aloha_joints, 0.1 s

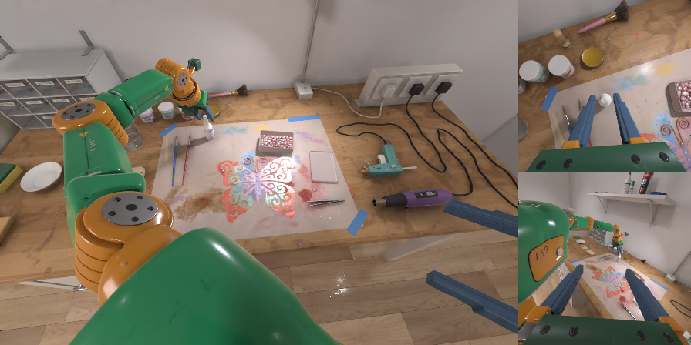R joints 30 43 7 117 -53 89 -39, 285 -77 323, -6 97 -23, 99 8 7, 80. L joints 54 79 -57 69 -106 60 23, 405 514 98, 38 25 -89, 53 -85 -1, 32. Torso joints 739. Camera 108 46 546, 44 35 -83, 63 -78 0
[0.938, 1.381, -0.991, 1.200, -1.846, 1.055, 0.396, 0.40, 0.526, 0.746, 0.125, 2.051, -0.927, 1.559, -0.677, 1.00, 0.739]

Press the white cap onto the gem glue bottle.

[0.936, 1.384, -0.991, 1.204, -1.845, 1.054, 0.399, 0.40, 0.525, 0.746, 0.125, 2.051, -0.927, 1.559, -0.677, 1.00, 0.739]
